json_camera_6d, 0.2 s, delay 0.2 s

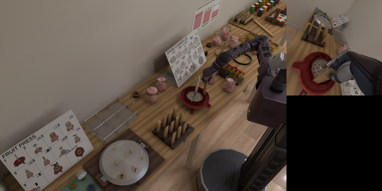R 427 -95 1634, 0 68 74, -97 17 -16, 4, tips 13 29 105, 20 45 106, 6 46 106, -8 35 51, -18 33 46. Base. Camera 1331, 0 -68 -74
{"arm": {"position": [0.427, -0.095, 1.634], "rotation": [0.232, 0.717, -0.657, -0.973, 0.172, -0.156], "gripper": 0.004, "thumb": [0.013, 0.029, 0.105], "index": [0.020, 0.045, 0.106], "middle": [0.006, 0.046, 0.106], "ring": [-0.008, 0.035, 0.051], "little": [-0.018, 0.033, 0.046]}, "base": [0.000, 0.000, 0.000]}

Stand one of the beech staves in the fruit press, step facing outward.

{"arm": {"position": [0.428, -0.082, 1.647], "rotation": [0.223, 0.719, -0.658, -0.975, 0.159, -0.157], "gripper": 0.000, "thumb": [0.013, 0.034, 0.103], "index": [0.019, 0.042, 0.105], "middle": [0.005, 0.044, 0.105], "ring": [-0.008, 0.035, 0.051], "little": [-0.018, 0.033, 0.047]}, "base": [0.000, 0.000, 0.000]}
